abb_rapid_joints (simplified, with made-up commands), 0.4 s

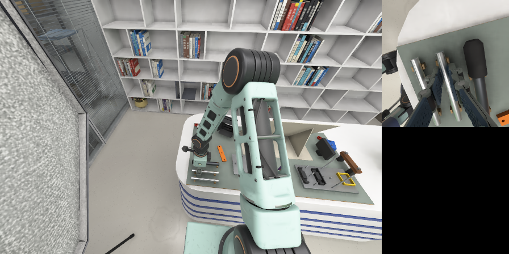R joints -9 47 13 122 -39 15 -35, 396 140 35, 0 0 -100, 100 1 0, 13. Torso joints 385. Base. Camera 0 144 788, 69 7 -72, 11 -99 0
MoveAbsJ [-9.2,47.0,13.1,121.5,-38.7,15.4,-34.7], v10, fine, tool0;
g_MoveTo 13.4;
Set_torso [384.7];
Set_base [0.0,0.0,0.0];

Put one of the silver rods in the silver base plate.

MoveAbsJ [-4.6,41.4,18.1,123.4,-36.3,20.3,-37.6], v150, fine, tool0;
g_MoveTo 0.0;
Set_base [0.0,-0.1,0.0];
